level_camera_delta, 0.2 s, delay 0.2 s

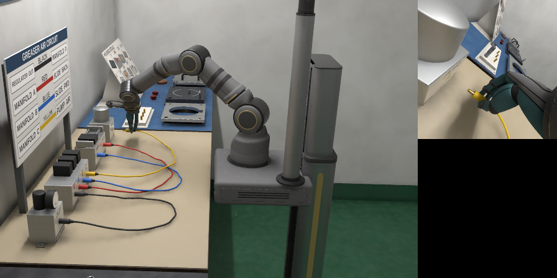R -289 688 1904, -6 100 1, 16 0 99, 7, tips 12 29 105, 21 48 106, 5 48 105. Base. Camera 1558, 1 35 93, 100 -3 0

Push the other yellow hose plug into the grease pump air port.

R476500501500500501493t504524490i497487494m499490495 B500500500
